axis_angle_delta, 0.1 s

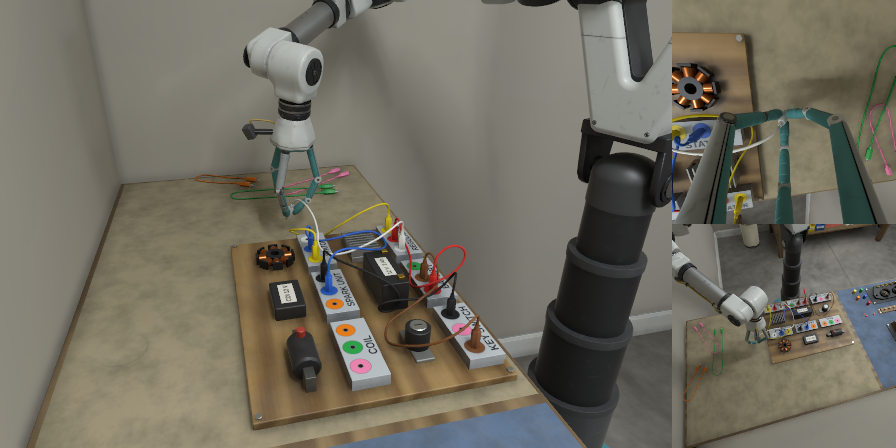R 367 -467 41, 3 -15 -99, -76 -64 7, 7, tips 0 -9 199, 8 5 199, -10 7 200. Base. Camera 785 384 474, -48 -76 -44, -85 53 0

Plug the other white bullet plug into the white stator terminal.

position: -0.1 0.5 1.0; rotation: 0.70 0.53 0.47 0.1; gripper: 0.3; thumb: 0.0 1.3 -0.5; index: -1.7 -1.0 -0.8; middle: 1.7 -1.1 -0.8
base: 0.0 0.0 0.0
